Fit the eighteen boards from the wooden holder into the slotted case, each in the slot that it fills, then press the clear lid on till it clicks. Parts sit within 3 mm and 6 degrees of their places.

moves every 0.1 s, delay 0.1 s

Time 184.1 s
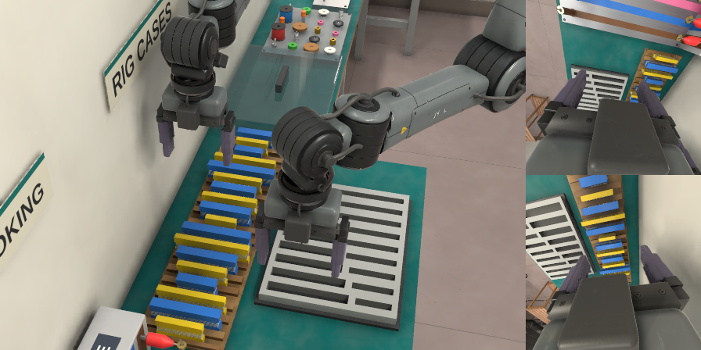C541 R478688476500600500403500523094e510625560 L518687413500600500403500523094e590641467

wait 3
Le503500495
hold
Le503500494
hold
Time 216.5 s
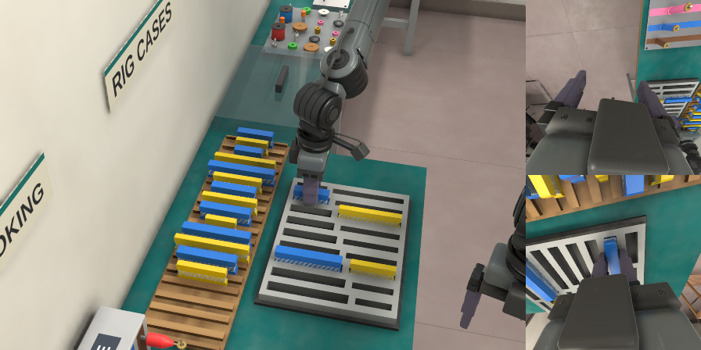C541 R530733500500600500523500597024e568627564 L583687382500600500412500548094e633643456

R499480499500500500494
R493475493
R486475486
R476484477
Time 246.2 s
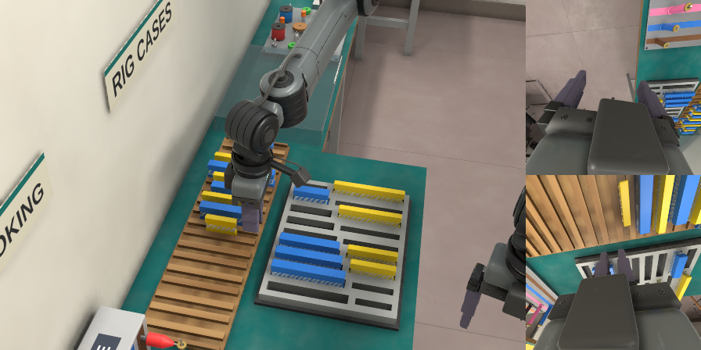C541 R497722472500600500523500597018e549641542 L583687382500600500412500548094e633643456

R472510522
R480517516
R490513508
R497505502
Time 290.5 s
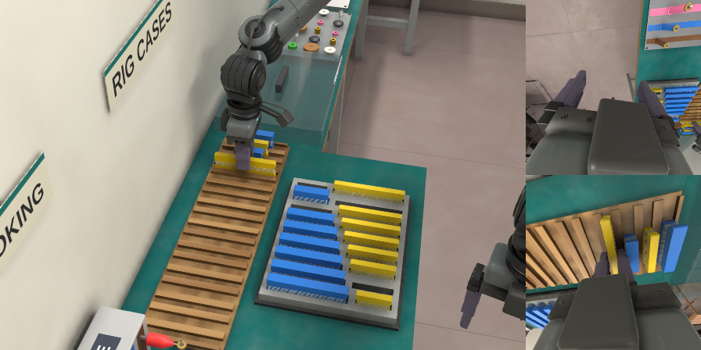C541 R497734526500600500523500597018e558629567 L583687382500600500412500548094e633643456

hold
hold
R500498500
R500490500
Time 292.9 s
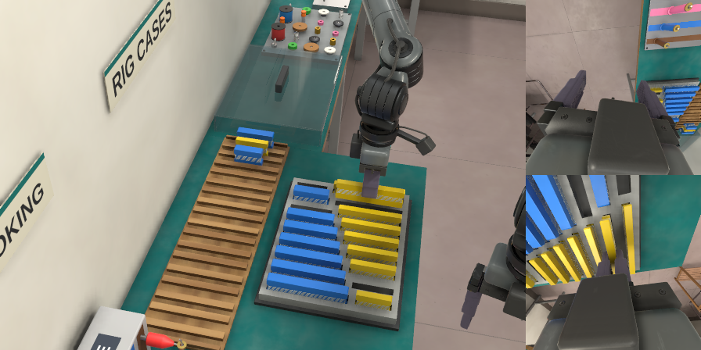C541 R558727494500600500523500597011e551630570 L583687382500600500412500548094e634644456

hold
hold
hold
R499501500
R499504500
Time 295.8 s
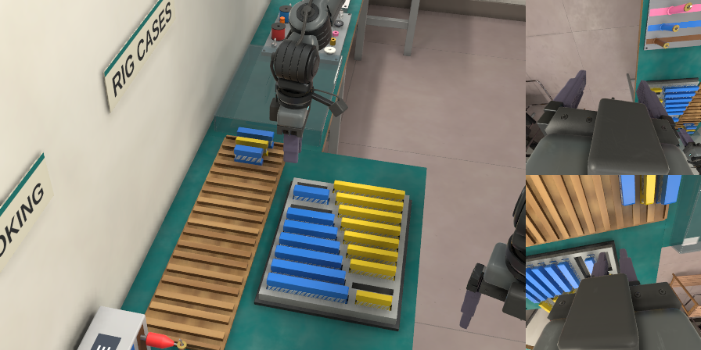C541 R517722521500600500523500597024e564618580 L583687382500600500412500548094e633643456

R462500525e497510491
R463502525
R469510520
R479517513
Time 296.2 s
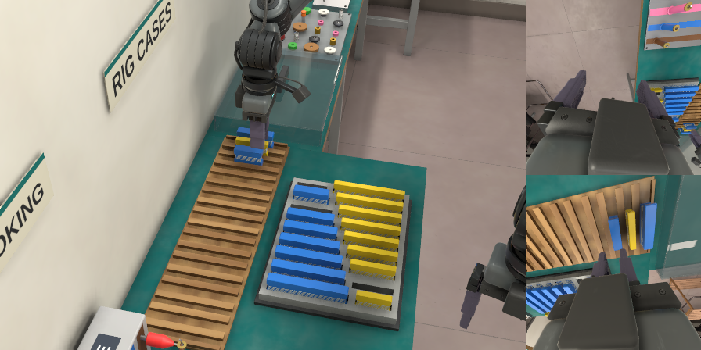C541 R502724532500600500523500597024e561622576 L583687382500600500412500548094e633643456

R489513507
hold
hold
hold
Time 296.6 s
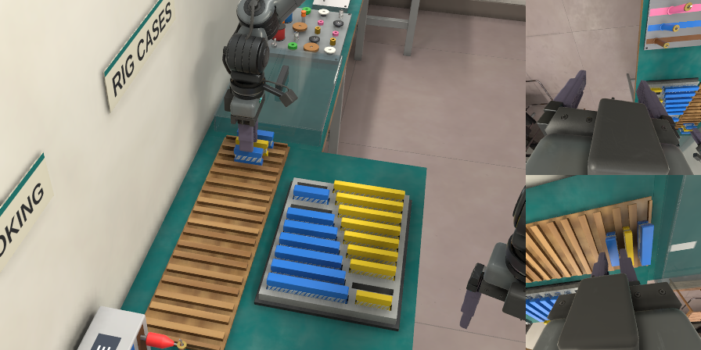C541 R499727534500600500523500597024e558624576 L583687382500600500412500548094e633643456

hold
R499509500
R499517500
R500516500
R501511500
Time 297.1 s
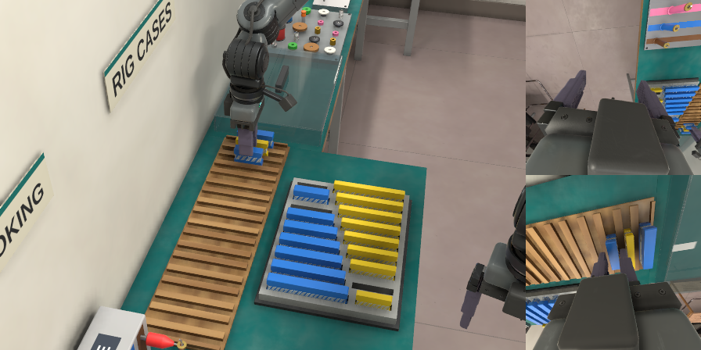C541 R499732534500600500523500597024e556625575 L583687382500600500412500548094e633643456

hold
R500501500
hold
R500500500500500500476
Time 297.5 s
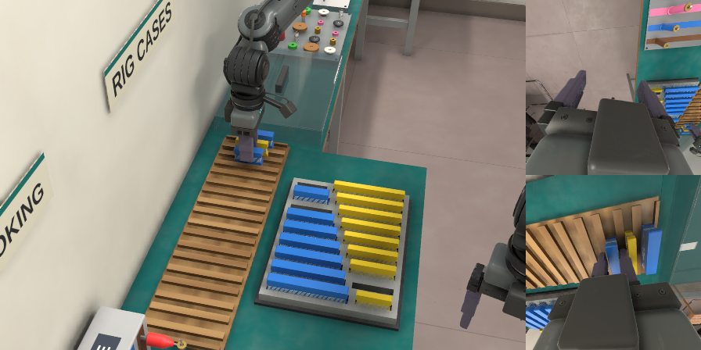C541 R499734534500600500523500597024e555625575 L583687382500600500412500548094e633643456

hold
hold
hold
hold
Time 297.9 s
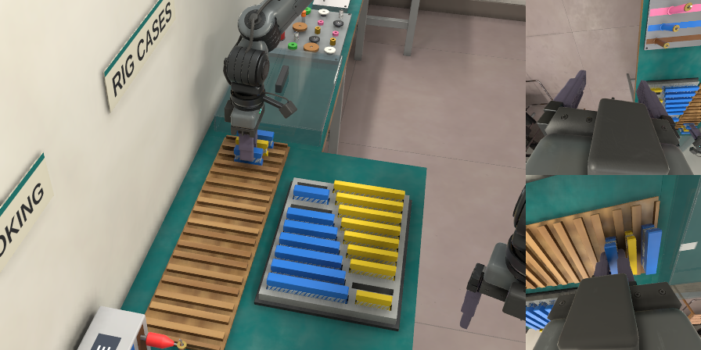C541 R499734534500600500523500597017e555625575 L583687382500600500412500548094e633643456

hold
R500495500
R500486500
R501477500
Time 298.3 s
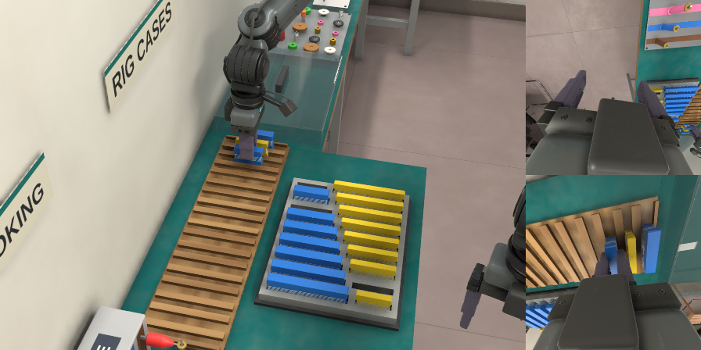C541 R499731534500600500523500597017e556625576 L583687382500600500412500548094e633643456

R504472498
R512476491
R524485482e513490505
R533493475
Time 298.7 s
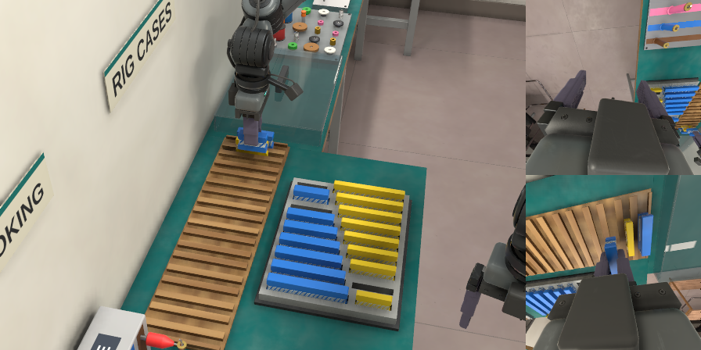C541 R504721529500600500523500597017e563621577 L583687382500600500412500548094e633643456

R537498472
R539500470
R539500470
R536503473e479501510
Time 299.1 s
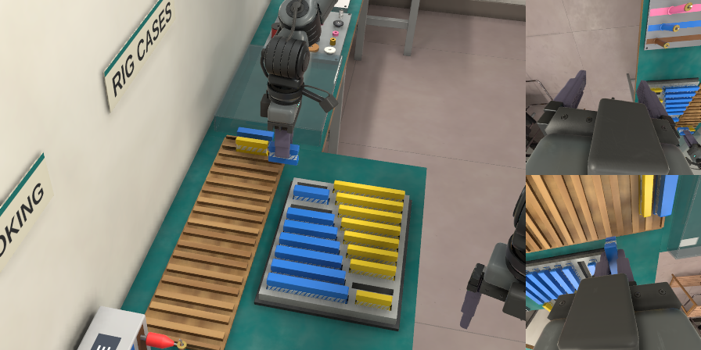C541 R521721516500600500523500597017e562618581 L583687382500600500412500548094e633643456

R531508478e477506504
R522514484e485509496
R511518491
R504516497
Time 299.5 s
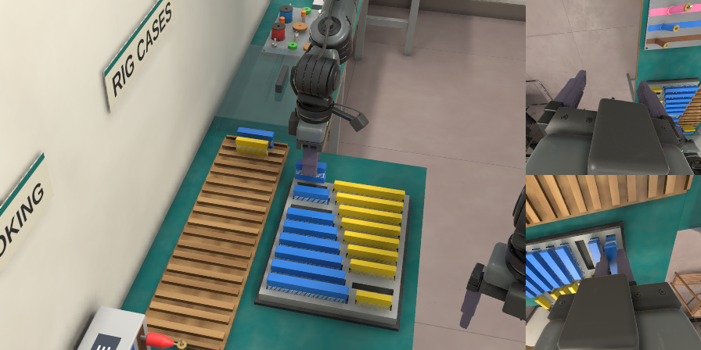C541 R531726509500600500523500597017e555621580 L583687382500600500412500548094e634643456

hold
hold
hold
R499502500
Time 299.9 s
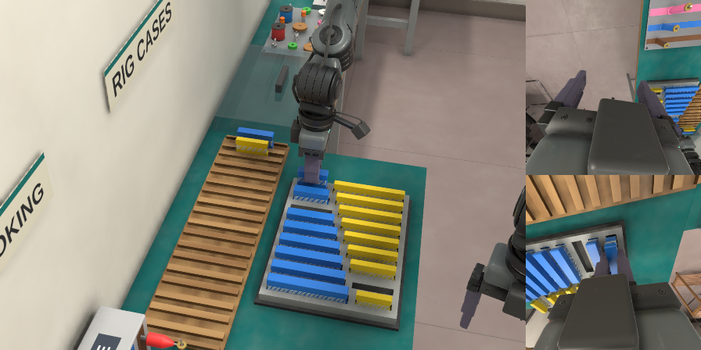C541 R531728509500600500523500597017e555622580 L583687382500600500412500548094e634643456

R499505500
R499508500
R500510500
R500510500
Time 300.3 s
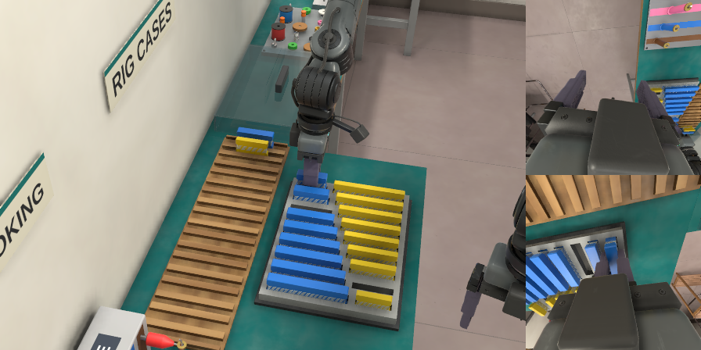C541 R531731509500600500523500597017e555623578 L583687382500600500412500548094e634643456

R500508500500500500510
R500504500500500500507
hold
hold
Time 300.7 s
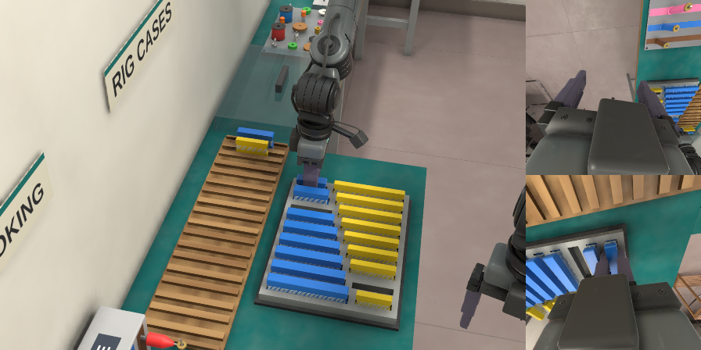C541 R531733509500600500523500597017e555624577 L583687382500600500412500548094e634643456

hold
R500501500
R500499500
R500489500
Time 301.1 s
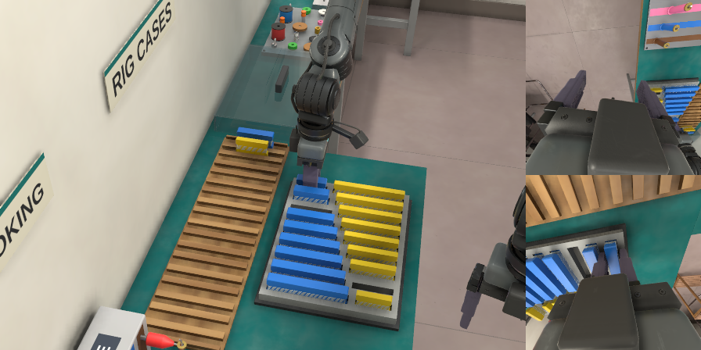C541 R531733509500600500523500597024e555624577 L583687382500600500412500548094e633643456

R499479501500500500494
R493475507
R486476515
R476485525
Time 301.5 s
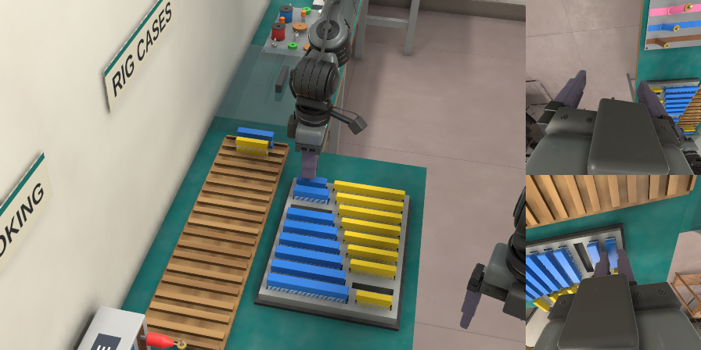C541 R528723512500600500523500597018e558619582 L583687382500600500412500548094e633643456

R468495533e515491503
R465499537
R464499538
R465500537
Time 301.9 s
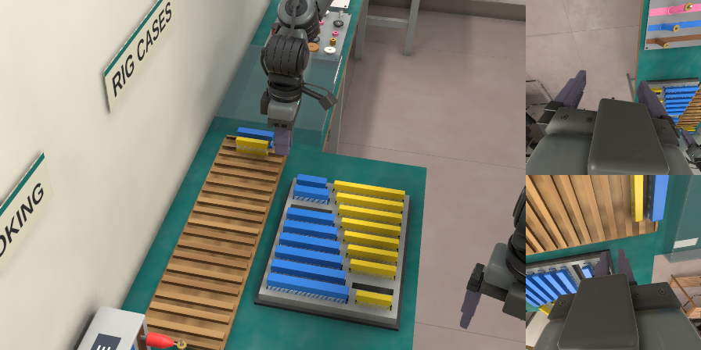C541 R513722528500600500523500597018e563616581 L583687382500600500412500548094e633643456

R466502536e490504501
R473510528
R482517519
R491513508
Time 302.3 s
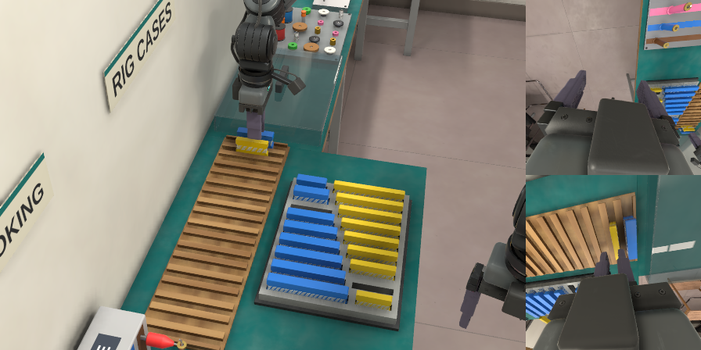C541 R501726541500600500523500597018e558619581 L583687382500600500412500548094e633643456

R497505503
hold
hold
hold
hold
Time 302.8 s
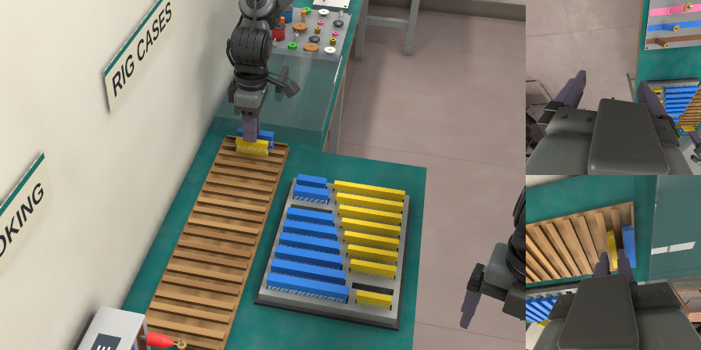C541 R500727541500600500523500597018e557619581 L583687382500600500412500548094e633643456

R501500500
hold
R501500499
hold
hold
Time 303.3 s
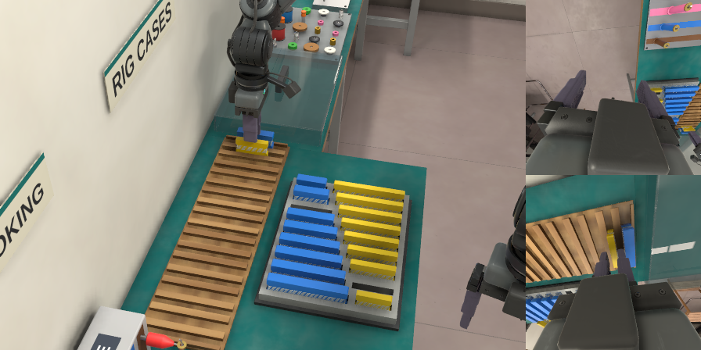C541 R501727541500600500523500597018e557619581 L583687382500600500412500548094e633643456

hold
R500509501
R500517501
R499516500
R499511499
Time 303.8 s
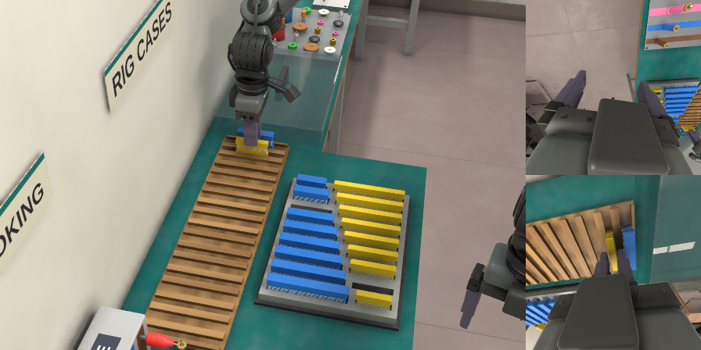C541 R501732541500600500523500597018e555621580 L583687382500600500412500548094e633643456

hold
hold
R500500500
R500500500500500500482
hold
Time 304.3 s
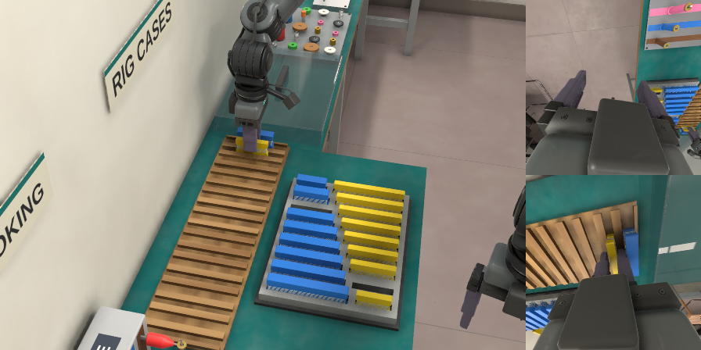C541 R501734541500600500523500597018e555621580 L583687382500600500412500548094e633643456

hold
hold
hold
hold
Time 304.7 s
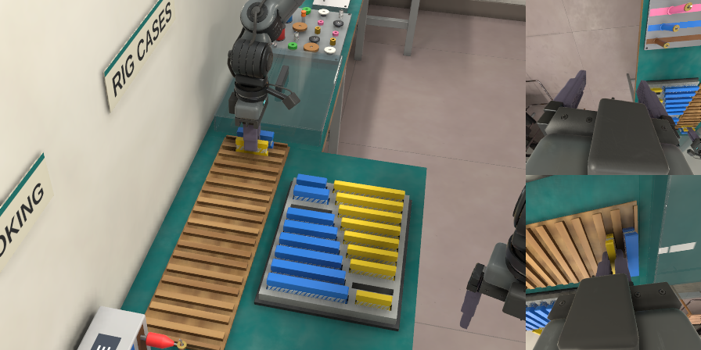C541 R501734541500600500523500597011e555621580 L583687382500600500412500548094e633643456

R500495500
R500486500
R501477499
R503473497
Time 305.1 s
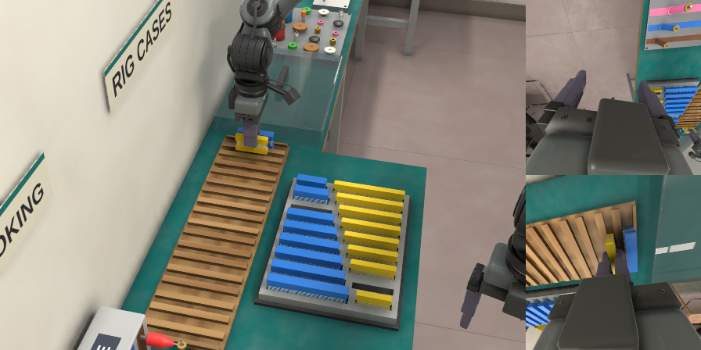C541 R501728541500600500523500597011e557620581 L583687382500600500412500548094e633643456

R507476487
R514485473
R521493462e506502496
R524498456
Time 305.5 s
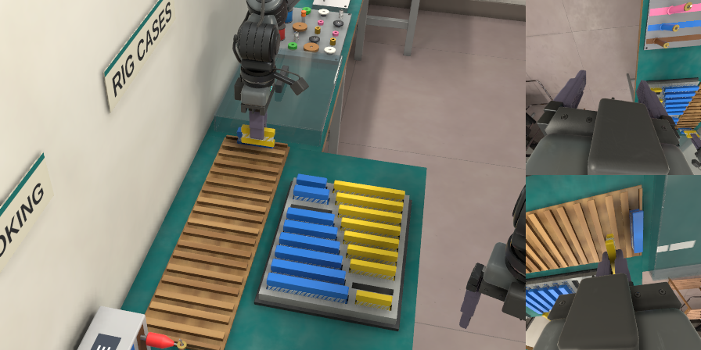C541 R507721530500600500523500597011e561619580 L583687382500600500412500548094e633643456

R524500455
R525500453
R525500454
R525500454
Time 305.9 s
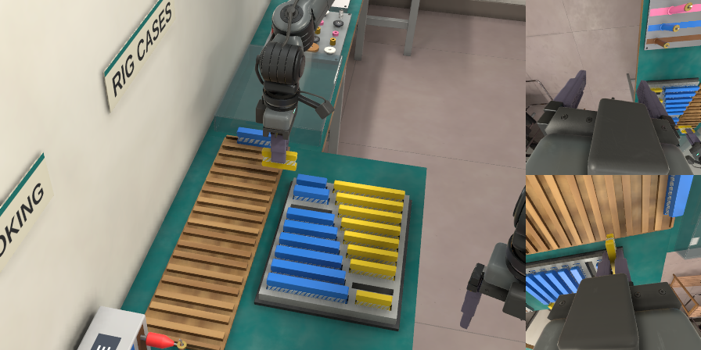C541 R517721510500600500523500597011e557622578 L583687382500600500412500548094e634644456

R525500454
R525500454
R525500454
R526499454
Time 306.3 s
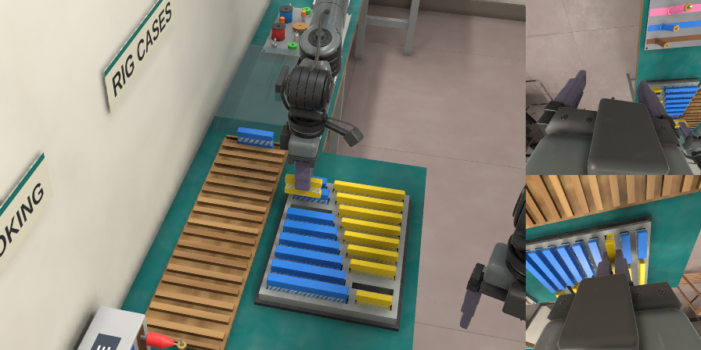C541 R528721490500600500523500597011e544631572 L583687382500600500412500548094e634644456

R526499454
R525500454
R525500453
R526500453
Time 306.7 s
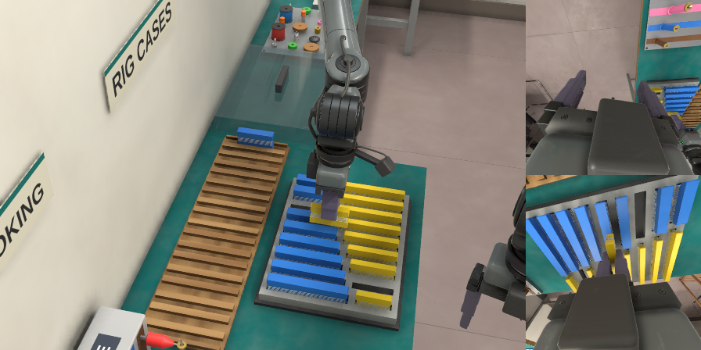C541 R539721469500600500523500597011e535639555 L583687382500600500412500548094e634644456

R526500454
R526499454
R523502457
R519507465e506503463
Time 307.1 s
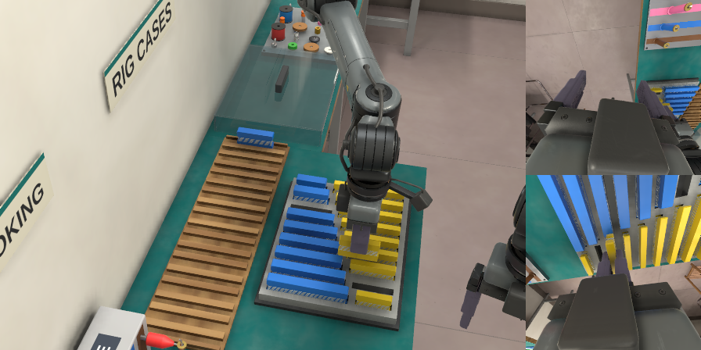C541 R550721449500600500523500597011e536644535 L583687382500600500412500548094e634644456

R513513477
R506518489
R503516497
R501507499
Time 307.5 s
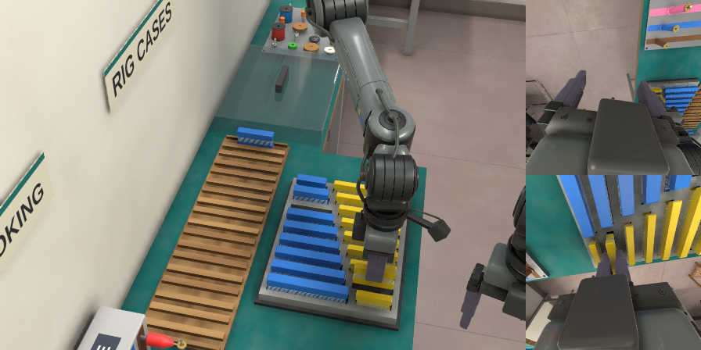C541 R554728443500600500523500597011e539644527 L583687382500600500412500548094e634643456

hold
hold
hold
R500502501
R499505500
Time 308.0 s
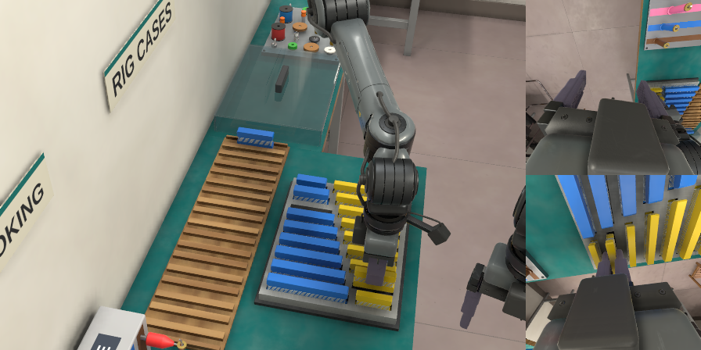C541 R553728442500600500523500597011e539644527 L583687382500600500412500548094e633643456

R499508500
R500510500
R500510500
R500509500500500500510
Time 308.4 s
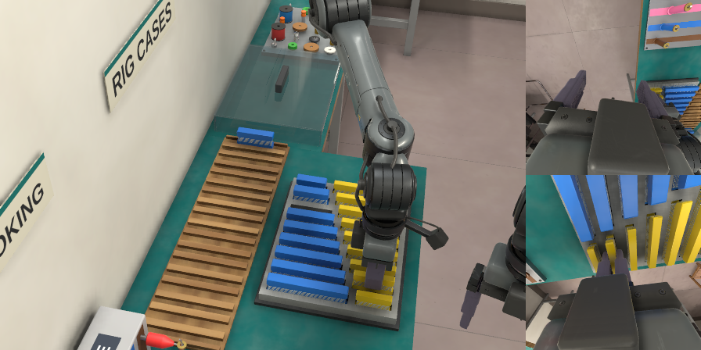C541 R553732443500600500523500597011e540644525 L583687382500600500412500548094e633643456

R500505500500500500507
hold
hold
R500498500
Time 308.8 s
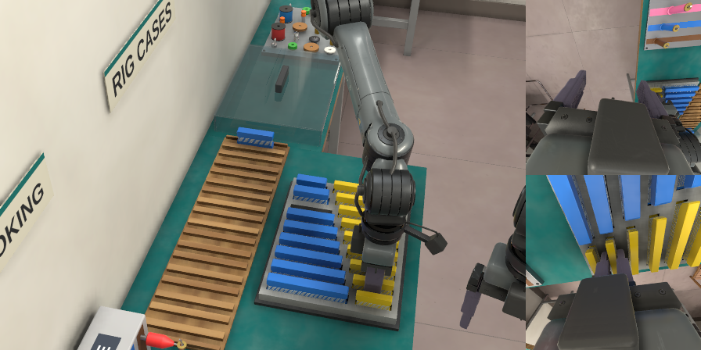C541 R553734443500600500523500597020e541644525 L583687382500600500412500548094e633643456

R500489500
R499480502500500500506
R496475509
R491475519
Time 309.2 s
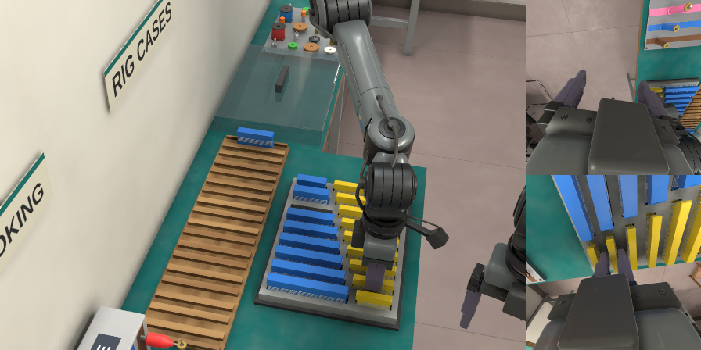C541 R553728443500600500523500597018e538644529 L583687382500600500412500548094e633643456

R484485533
R478495544
R476500549
R476501550
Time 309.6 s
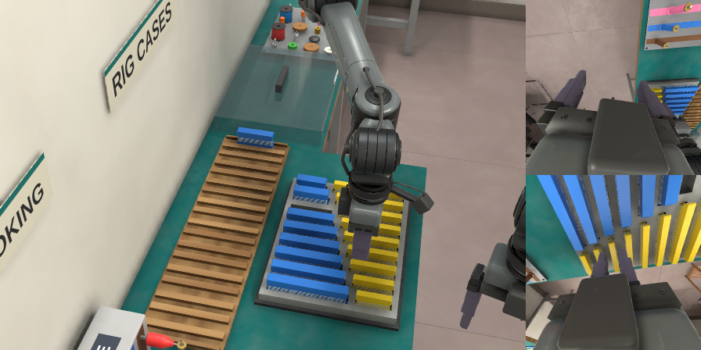C541 R545722459500600500523500597024e535642547 L583687382500600500412500548094e633643456

R476501549
R477500549
R477500548e508480541
R476500549e513478538
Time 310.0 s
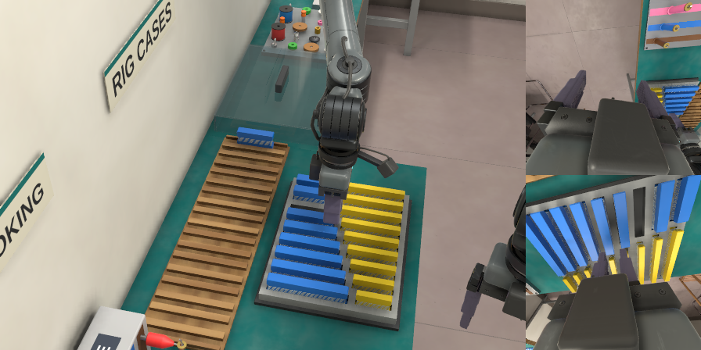C541 R535722480501600500523500597024e539634567 L583687382500600500412500548094e633643456

R475500549
R477501549
R477501548
R476500548e523479517
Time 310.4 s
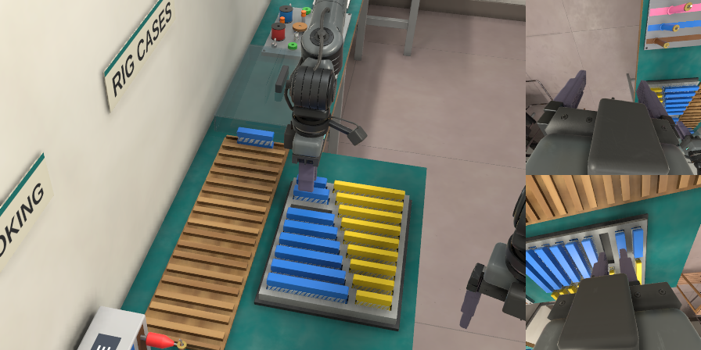C541 R525722502500600500523500597024e551623579 L583687382500600500412500548094e633643456

R476500548
R476500549
R477500549
R476500548e503489510
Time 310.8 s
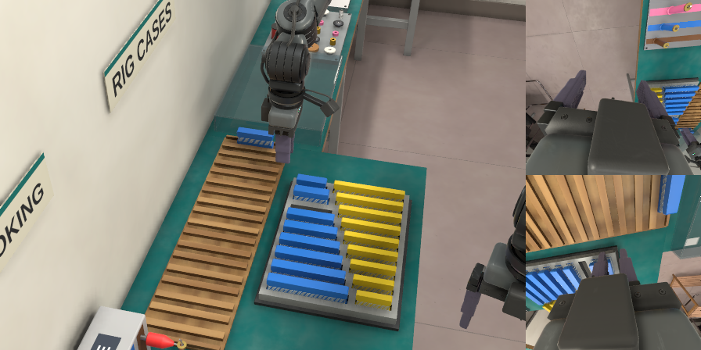C541 R515722524500600500523500597024e559616584 L583687382500600500412500548094e633643456

R476500548
R477501546
R482510537
R488518524
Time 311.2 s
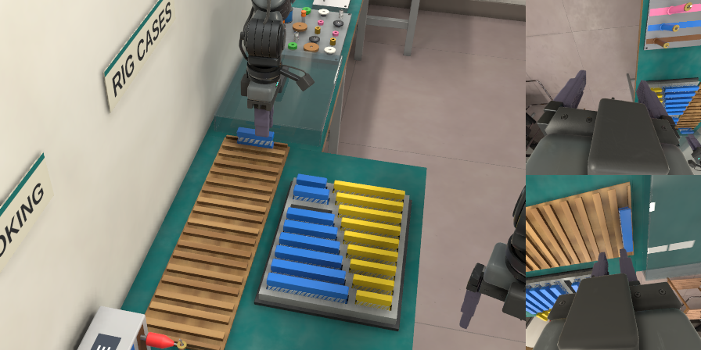C541 R505723544500600500523500597024e556613588 L583687382500600500412500548094e633643456

R494514511
hold
R500500500
hold
